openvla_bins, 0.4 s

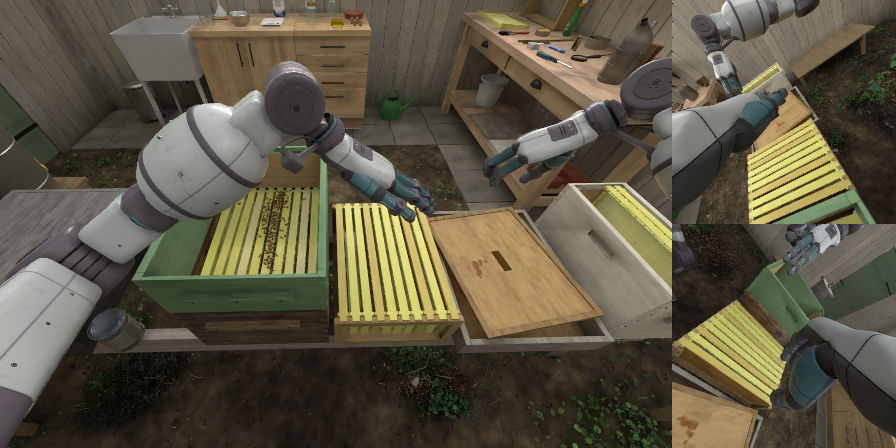R 420 -111 638, -1 40 92, -100 2 -2, 57, tips 21 19 153, 30 97 154, 6 97 154. L 55 -17 529, -1 66 75, -100 2 -2, 35, tips 73 -128 92, 37 -177 119, 6 -189 126. Base. Head 0 49. Camera 1419, 0 -66 -75

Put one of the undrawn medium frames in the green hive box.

121 130 132 126 128 128 116 128 130 128 128 127 128 128 126 128 129 136 132 133 127 129 75 128 128 128 128 128 128 128 128 128 128 128 128 128 128
